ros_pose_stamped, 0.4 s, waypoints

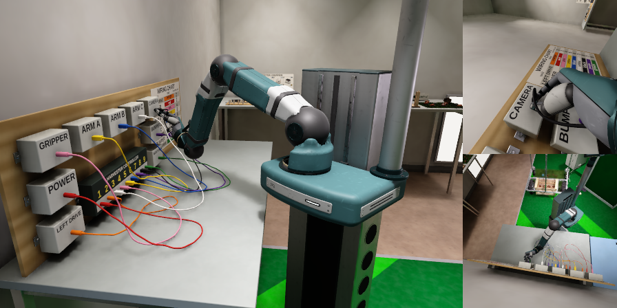R 151 -688 261, 61 -55 57, -67 -74 0, 1, tips 16 37 124, 15 62 126, 7 45 63. Base. Camera 715 514 491, -59 -75 -31, -78 62 -1
pose: {position: {x: 0.1513, y: -0.6880, z: 0.2613}, orientation: {x: 0.435, y: -0.169, z: 0.827, w: 0.316}}
gripper: {position: 0.0014}
thumb: {thumb_x: 0.0163, thumb_y: 0.0368, thumb_z: 0.1243}
index: {index_x: 0.0153, index_y: 0.0618, index_z: 0.1256}
middle: {middle_x: 0.0067, middle_y: 0.0447, middle_z: 0.0631}
base: {forward: 0.0000, left: 0.0000, turn_left: 0.000}

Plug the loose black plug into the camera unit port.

pose: {position: {x: 0.1594, y: -0.6921, z: 0.2624}, orientation: {x: 0.436, y: -0.169, z: 0.826, w: 0.316}}
gripper: {position: 0.0000}
thumb: {thumb_x: 0.0171, thumb_y: 0.0533, thumb_z: 0.1182}
index: {index_x: 0.0183, index_y: 0.0423, index_z: 0.1188}
middle: {middle_x: 0.0066, middle_y: 0.0447, middle_z: 0.0631}
